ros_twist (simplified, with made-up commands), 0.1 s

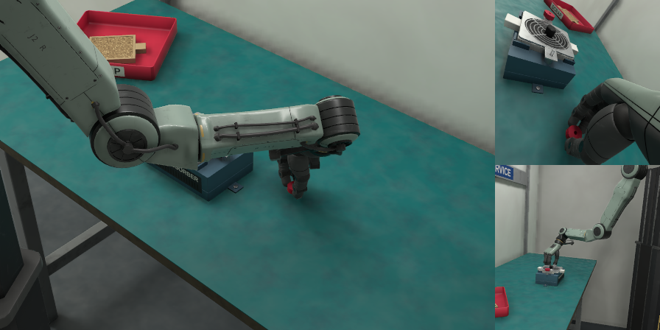R 419 -393 36, 0 0 -100, 90 44 0, 17, tips 20 38 148, 31 74 149, 8 74 149, -13 48 73. Base. Camera -693 -530 992, 76 16 -63, 21 -98 1

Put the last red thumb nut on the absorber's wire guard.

twist: {linear: {x: 0.008, y: 0.093, z: 0.124}, angular: {x: -0.01, y: 0.00, z: 0.37}}
gripper: {position: 0.002}
thumb: {thumb_x: -0.006, thumb_y: -0.015, thumb_z: 0.013}
index: {index_x: 0.000, index_y: 0.008, index_z: 0.009}
middle: {middle_x: 0.000, middle_y: 0.000, middle_z: 0.000}
ring: {ring_x: 0.000, ring_y: 0.000, ring_z: 0.000}
cmd_vel: {linear: {x: 0.000, y: 0.000}, angular: {z: 0.00}}
